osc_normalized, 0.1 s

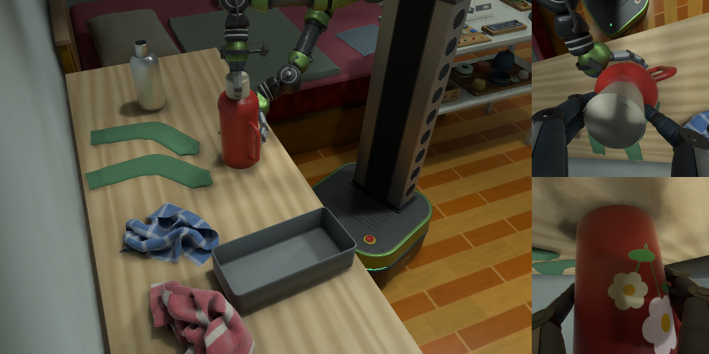R 567 -144 81, 82 29 -50, -34 94 0, 106, tips 0 -61 146, 12 62 147, -12 61 147. L 575 -140 260, -11 -15 -98, 63 76 -19, 58, tips 0 37 145, 12 -38 147, -12 -38 146. Base. Camera 1314 738 959, -52 -53 -67, -72 69 0

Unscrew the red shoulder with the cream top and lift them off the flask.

[0.000, 0.000, 0.000, 0.000, 0.000, 0.000, -0.44, 0.000, 0.000, 0.000, 0.000, 0.000, 0.000, 0.000, 0.000, 0.000, -0.004, -0.001, 0.000, 0.002, -0.005, 0.333, 0.32, 0.000, 0.000, 0.000, 0.000, 0.000, 0.000, 0.000, 0.000, 0.000, 0.000, 0.000, 0.000]
